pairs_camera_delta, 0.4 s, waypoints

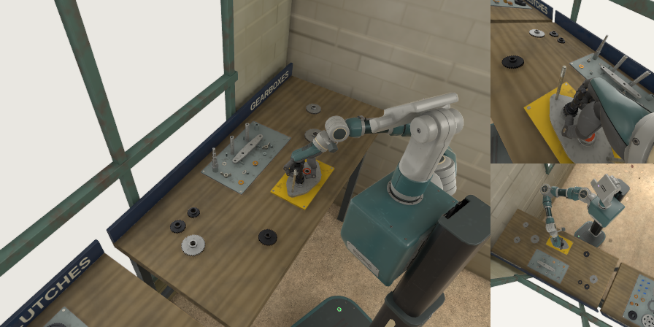R 195 54 1379, -5 89 45, -99 -9 8, 23, tips 17 21 107, 16 73 108, 6 43 74, -10 41 64, -22 40 57. Base. Camera 1091, 0 -68 -73

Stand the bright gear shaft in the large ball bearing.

position x=-4 y=-50 z=-51 rotation rx=+0.5 ry=+0.4 rz=+0.4 grip=+1 thumb thumb_x=+0 thumb_y=-1 thumb_z=+0 index index_x=+0 index_y=+0 index_z=+0 middle middle_x=+0 middle_y=+0 middle_z=+1 ring ring_x=+0 ring_y=-1 ring_z=+2 little little_x=+0 little_y=+0 little_z=+1 | base forward=+0 left=+0 turn_left=+0.0
